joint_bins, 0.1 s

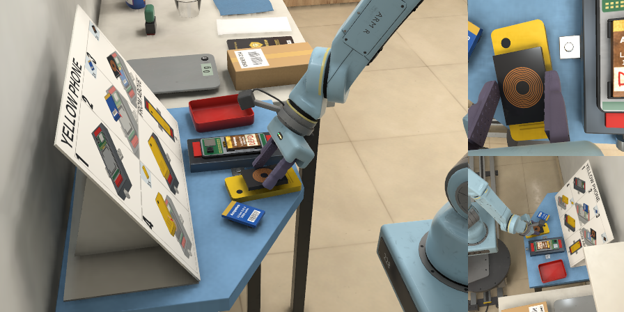R joints 50 7 19 144 86 24 48, 411 -129 32, 60 10 -80, 14 -99 -2, 47. Torso joints 341. Camera 549 644 633, -9 -80 -60, -99 13 -2

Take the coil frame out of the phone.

128 130 128 128 132 128 123 133 128
